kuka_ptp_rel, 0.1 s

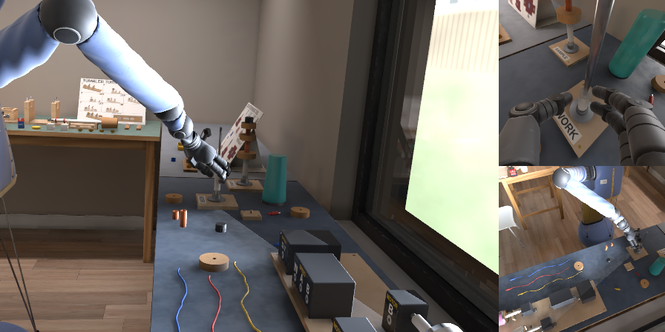R joints 127 35 -139 113 -14 -4 -152, 865 -61 103, 50 53 -69, 73 -68 1, 32, tips 0 -28 176, 15 27 178, -15 26 178. Torso joints 507. Base. Camera 685 -1747 529, 17 96 -22, 99 -15 7

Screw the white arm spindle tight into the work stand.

PTP_REL {A1 -0.11, A2 0.15, A3 0.28, A4 0.00, A5 -0.25, A6 0.02, A7 -0.08}
GRIP(30.4)
SET_thumb({thumb_x 0.0, thumb_y 2.5, thumb_z -0.4})
SET_index({index_x 0.0, index_y -3.1, index_z 0.2})
SET_middle({middle_x 0.0, middle_y -2.1, middle_z 0.0})
